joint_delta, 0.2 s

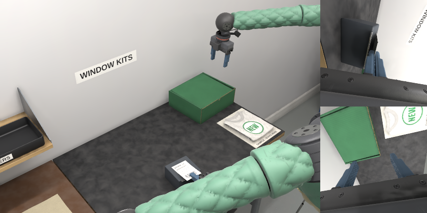R joints 95 44 -96 98 90 -84 -37, 836 -212 354, 7 0 -100, -100 -1 -7, 74. L joints 55 60 -118 132 -51 -82 24, 529 238 91, 98 -9 -18, 18 -2 98, 0. Torso joints 812. Base. Camera -202 983 1223, 63 -50 -59, -63 -78 -2

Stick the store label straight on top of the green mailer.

L508505504511529511488500
